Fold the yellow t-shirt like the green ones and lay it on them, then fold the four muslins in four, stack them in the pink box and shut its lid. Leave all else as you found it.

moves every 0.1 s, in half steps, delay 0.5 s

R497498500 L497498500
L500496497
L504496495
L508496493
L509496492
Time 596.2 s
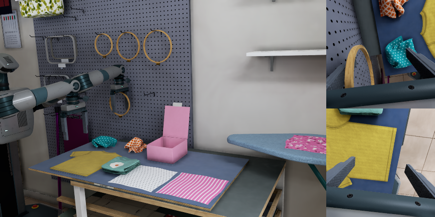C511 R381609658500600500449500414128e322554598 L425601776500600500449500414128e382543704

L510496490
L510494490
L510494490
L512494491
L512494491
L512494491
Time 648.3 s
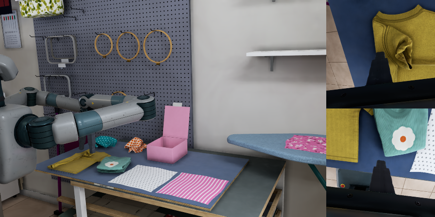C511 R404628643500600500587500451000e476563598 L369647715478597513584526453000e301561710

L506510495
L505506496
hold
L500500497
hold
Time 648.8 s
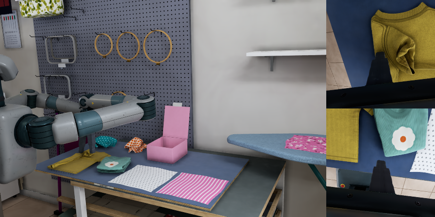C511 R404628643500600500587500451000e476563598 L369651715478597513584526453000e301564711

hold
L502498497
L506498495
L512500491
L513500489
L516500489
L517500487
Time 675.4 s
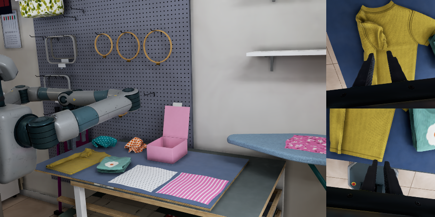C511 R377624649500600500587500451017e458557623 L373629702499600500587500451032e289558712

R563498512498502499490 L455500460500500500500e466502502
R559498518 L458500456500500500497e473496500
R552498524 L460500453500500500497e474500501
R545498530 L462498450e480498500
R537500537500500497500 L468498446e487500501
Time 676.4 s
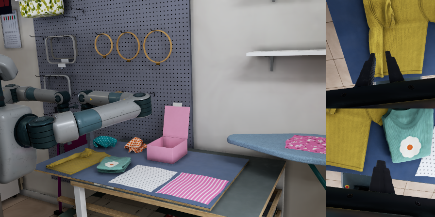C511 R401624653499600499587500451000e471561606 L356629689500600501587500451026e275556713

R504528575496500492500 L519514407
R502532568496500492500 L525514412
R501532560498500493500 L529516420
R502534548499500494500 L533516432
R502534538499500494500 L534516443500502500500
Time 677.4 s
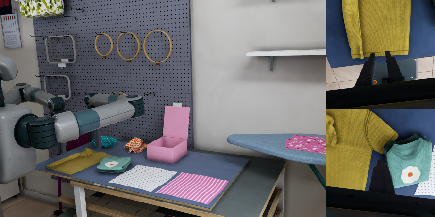C511 R406633677507600494587491451000e461565621 L359633660500600501587501451026e293555711

R501540516e494522508 L530520473502504504500
R501538513e492520507 L529520474502506504500
R501538508e495520506 L528520476
R500538507 L525520479502504501500
R499534504 L523516482502504501500
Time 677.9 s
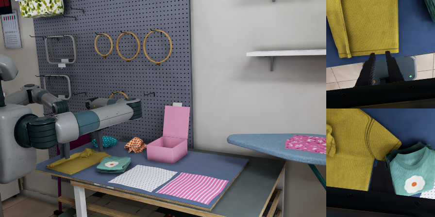C511 R406640683509599494587489451000e458569625 L365637652498600502586503449026e306557708

R498532503 L520516483502504501500
R497530500 L519514484
R497520500 L513510489502502501500
hold
hold
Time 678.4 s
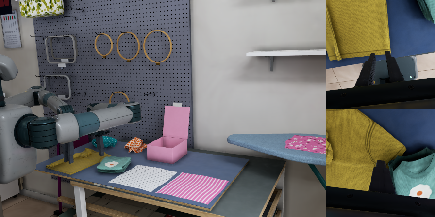C511 R407648685509599494586489451000e457573626 L371641647495600503584506446026e316559705

hold
hold
hold
hold
hold
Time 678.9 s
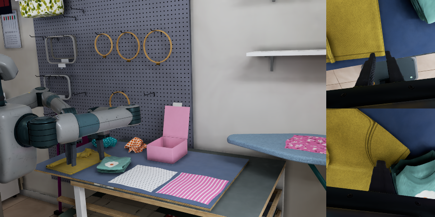C511 R406653686509599494586490451000e456576627 L375644645494600504583507445026e322561703

L497498500
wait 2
R498500499
R498502499
R498504499
R498504499
R498504499
R498506499
R498506499
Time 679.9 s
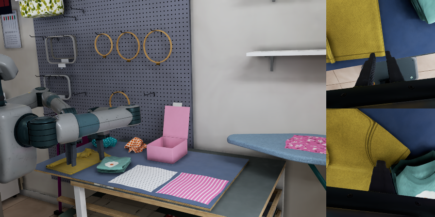C511 R406654686509599494586490451000e456577627 L374644645494600504583507445026e322561703

R498506499
hold
hold
hold
L498500499
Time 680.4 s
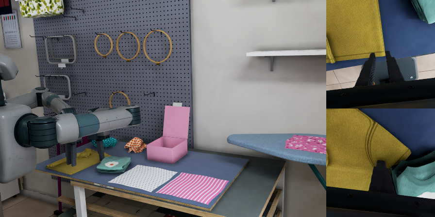C511 R406655686509599494586490451000e456577627 L374644645494600504583507445026e322561703

R501502498
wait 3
R502502497500500500513
R508502493
R512500491500500500519
R512500491
R512500491500500500525
R510500493
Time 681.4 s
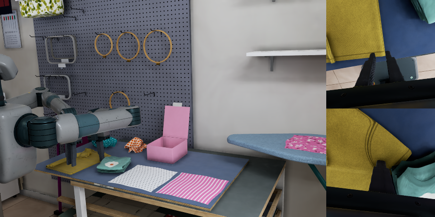C511 R406655686509599494587490451000e456578626 L374644645494600504583507445026e322561703

R508502493500500500506 L498498499
R509502492
R508502493498500499506
R509502492
R508502493498500499506
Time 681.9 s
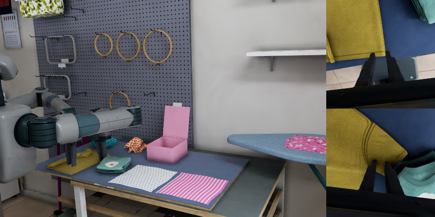C511 R408655685508600495587490451025e458578625 L374644645494600504583507445026e322561703

R509500492
R508502493498500499506
R510502493
R510502493500500497506
R510500493
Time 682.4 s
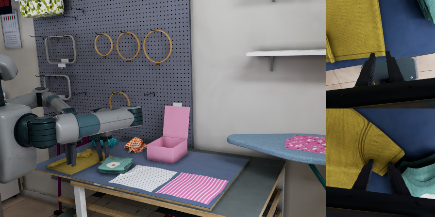C511 R410655684508600495587491451037e459578624 L374644645494600504583507445026e322561703

R510502493500500497506
R510502493498500499500
R509502492498500499505
R509502492
R508502493
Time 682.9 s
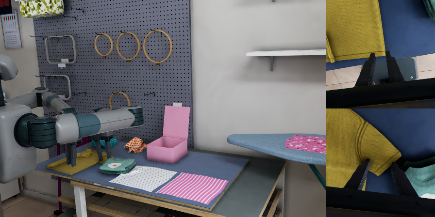C511 R411655683508600495587490451055e460577622 L374644645494600504583507445026e322561703

hold
hold
hold
hold
hold
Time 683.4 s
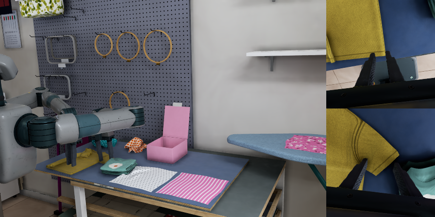C511 R413655682508600495587490451066e461577621 L374644645494600504583507445026e322561703

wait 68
R500496497498500499496 L498500499
R498490499498500499491 L498502499
R496482499 L498504499
R494478501501502498495 L497504498
R494478501503506500500 L497506498
R497484500503512502494 L498506496500498500500
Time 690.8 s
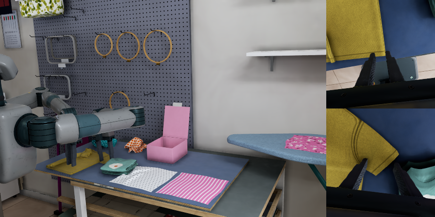C511 R414655682508600495587490451067e462577621 L374644645494600504583507445026e322561703

R500488500505520504500 L500508497
R503492502506528505494 L500508497
R506494502508534506500 L498510499
R510496503510538507494 L498510499
R512496501508540509500 L498510499
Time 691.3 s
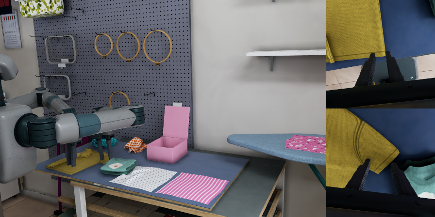C511 R413653682509599494586490451053e461576621 L374645645494600504583507445026e322561703

R514498501508540509494 L498510499
R514498501508540509500 L498510499
R513498502508538506500 L497512498
R512498501508534506500 L497514498
R510500500506532505500 L498516499
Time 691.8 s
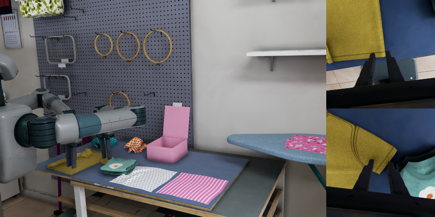C511 R414651683505600497576495436035e464576618 L374647645494600504583507445026e322563703

R508506499505526504500 L498516499
R506512499505524504497 L498516499
R504516498503520502500 L497516500
R504516498502516501500 L497516500
R501512498502510501500
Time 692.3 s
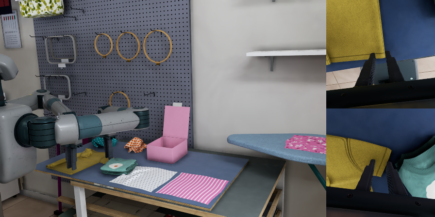C511 R417651683499600503557502418029e468578613 L374649644494600504583507445026e322564703

hold
hold
hold
hold
hold
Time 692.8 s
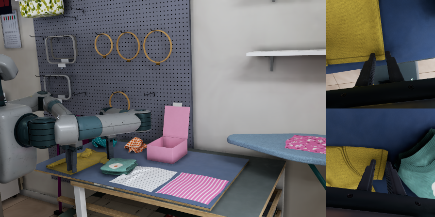C511 R419653683498600506543506410026e469580610 L374653645494600504583507445026e323567703

hold
R498500499 L498500499
R498502499 L498502499
R498504499 L498504499
R498506499 L498504499
R497506500 L498506499
R497506500 L498506499
R497506500 L497506500
R498508499 L497506500
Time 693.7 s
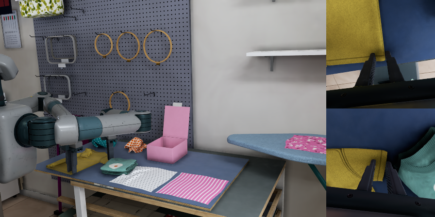C511 R419654683497600506541507409026e470581610 L374654645494600504583507445026e323568703

R498506499 L497506500
L497506500
R497504500 L497506500
L497506500
hold
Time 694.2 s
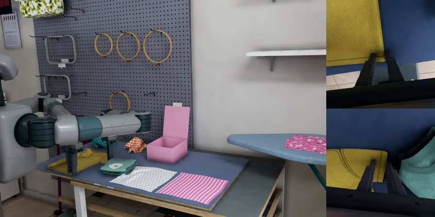C511 R419655683497600506541507409026e469581610 L374655645494600504583507445026e323569703

hold
hold
hold
hold
hold
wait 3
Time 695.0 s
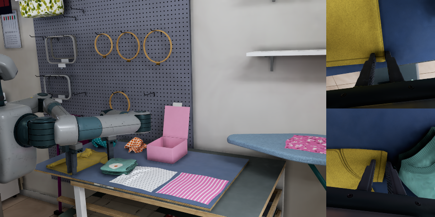C511 R419655683498600506541506409026e469582610 L374656645494600504583507445025e323569703

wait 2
R498504499500500500495 L497506500500500500496
R497504500
R498504503500500500490 L494504501500500500494
R496504505500500500490 L493502502
R495504506500500500490 L493502502500500500496
R495504506 L492504504
R494502508502500501491 L492504504500500500493
R493502510502500501492 L489504504500500500494
R492502511 L488504506500500500495
R493504510500500500495 L487502508
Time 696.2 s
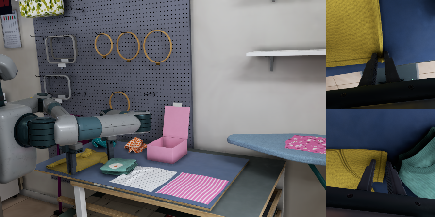C511 R419655683498600505541506409026e469582611 L374656645494600504583507445016e322569703

hold
R495502504
hold
R496504502 L497504500
hold
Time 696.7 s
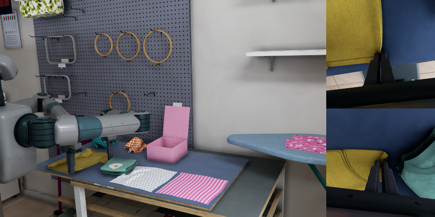C511 R418655685497600506541506409007e468582612 L373656645494600504583507445004e321569704

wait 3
R497498500 L497502500
R494492501 L494498501
R494484501500498500500 L494496501
R493478502 L494494501
R493472502 L494490501
R490470503501498498500 L494488501500500497500
R489470504 L494488501
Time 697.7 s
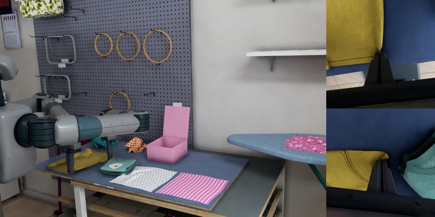C511 R418655686497600505541506409002e468582613 L372656646494600504583507445002e320569704

R488470506498498499500 L494488501
R487470508498496499500 L493488502498500499500
R484468508498494499500 L493486502497500498500
R481468509498488496500 L492486504496500495500
R477466511495484494500 L489486504494500491500
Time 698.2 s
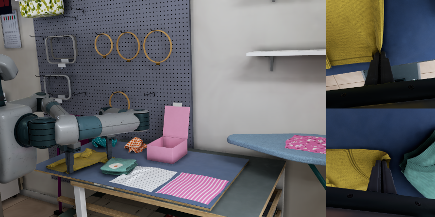C511 R417652686497600505542506409002e467580613 L371655646494600504583507445002e319568704

R474466515494480491500 L488486506493500490500
R469466519494476491500 L485486507493500490500
R465468521494476491500 L484486508493500490500
R462470522494474491500 L483486510492500487500
R461472523494474491500 L483486510492500487500
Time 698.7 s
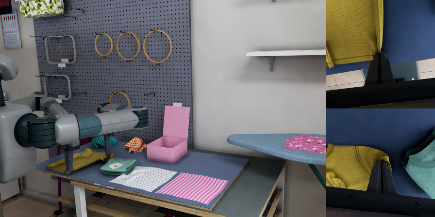C511 R415646688498600505545505411002e466577616 L370652647496600502584505445002e317567706

R459474525494474491500 L480488510492500487500
R455476527494474491500 L480488510492500487500
R453478527494474491500 L480490510492500487500
R451482529494474491500 L479490512491500486500
R451484529494474491500 L479492512489500487500
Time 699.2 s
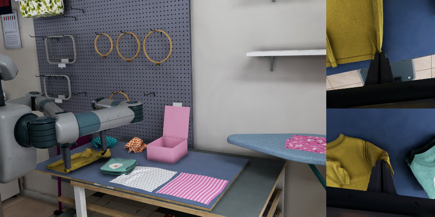C511 R409640691503600501558499418002e459572624 L368650648503600498584496445002e308567709

R451490529494474491500 L479494512489500487500
R451494529493472490500 L479496512492500487500
R451500529494472488500 L479498512492500487500
R451502529496472489500 L480498510492500487500
R454504528496474489500 L480498510492500487500
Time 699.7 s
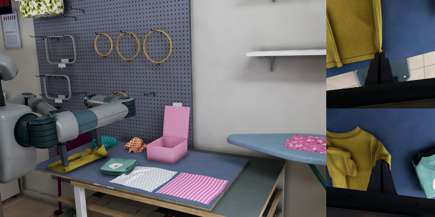C511 R401636697509600498571492430002e449568633 L364648651512599492583486446002e295569712

R457504525494474491500 L480498510492500487500
R459506525494474491500 L481500509492500487500
R461508523494474491500 L483502510491500488500
R463514523494474491500 L485504507491500488500
R466518520496476492500 L487504508491500488500
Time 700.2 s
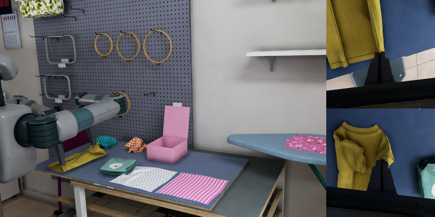C511 R391635703517599496581484444002e437566642 L360647653520597487581476447002e281573714

R470522517496476492500 L488506506492500487500
R474522515496476492500 L489506504494500488500
R479524512496476492500 L492506504494500488500
R482524511496478492500 L493508502493500490500
R484524508495480494500 L495508504493500490500
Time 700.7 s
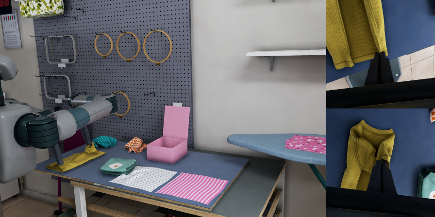C511 R383637708524597495588477460002e425566648 L357648656528594481579466448002e268577714

R487524508495480494500 L496508502493500490500
R489524504495480494500 L494508501494500491500
R490522503496482492500 L496508499494500491500
R493522502498482493500 L497508500496500492500
R494522501496484495500 L498508499496500492500
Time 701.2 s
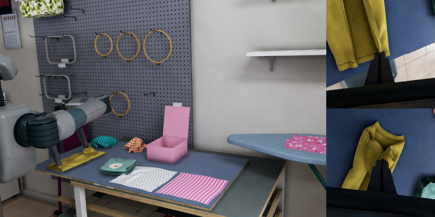C511 R378642711529595496592471475002e416568652 L355649657535591477576458450002e257581713

R497520500496486495500 L498508499495500494500
R497518500498488496500 L498506499495500494500
R498512499498490496500
hold
hold
